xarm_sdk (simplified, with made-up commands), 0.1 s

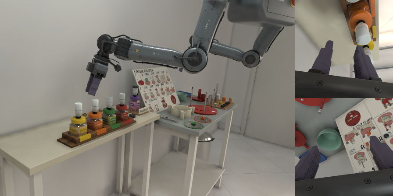R 546 -85 1051, 28 0 -96, 0 100 0, 94. L 275 673 1000, 1 32 -95, -100 7 1, 41. Base. Camera -638 964 1220, 82 -52 -24, -52 -85 7
right.set_servo_cartesian([545.7, -85.4, 1051.4, 180.0, 16.0, -180.0])
right.set_gripper_position(850)
left.set_servo_cartesian([275.1, 673.2, 999.6, 179.4, 18.7, -94.3])
left.set_gripper_position(372)
base.move(0.0, 0.0, 0.0)

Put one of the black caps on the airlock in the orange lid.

right.set_servo_cartesian([545.6, -85.4, 1051.4, 180.0, 16.0, -180.0])
left.set_servo_cartesian([309.4, 636.6, 990.7, 179.6, 16.9, -96.0])
base.move(-0.1, 0.1, 0.0)
